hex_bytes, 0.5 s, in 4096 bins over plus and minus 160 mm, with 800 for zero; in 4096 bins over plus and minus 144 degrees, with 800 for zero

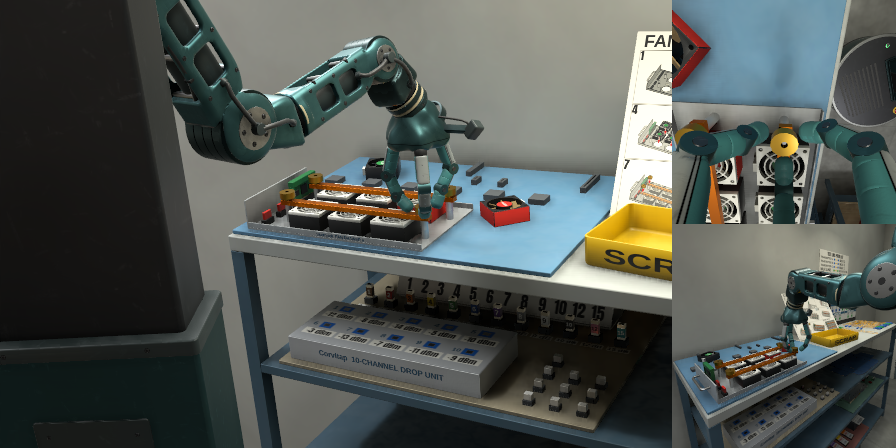R 80 494 1385, 0 100 0, -86 0 -51, 33, tips 0 -25 152, 22 12 152, -21 12 153. Base. Camera 1444, -4 35 94, 99 11 0

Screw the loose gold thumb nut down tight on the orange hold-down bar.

7FC7FD8027FF80083CF408008487FA7B17D38008467DE7F7800800800
